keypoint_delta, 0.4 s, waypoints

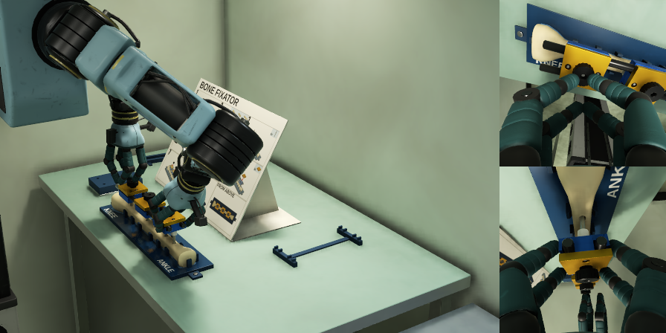R -171 706 1466, -36 80 47, -85 -7 -52, 49, tips 18 -31 131, 19 34 131, -19 29 131, -19 -29 131. L -291 674 1615, -5 100 -6, 73 0 -68, 8, tips 19 13 130, 19 -12 130, -19 -6 128, -19 6 128. Base. Camera 795, 0 37 93, 100 0 0

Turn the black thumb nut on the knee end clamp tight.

R500500500487500492513502508t500502500i499494499m499500500r500501500 L501510502494501504506501493t500490496i500516493m500511495r500489495 B500500500
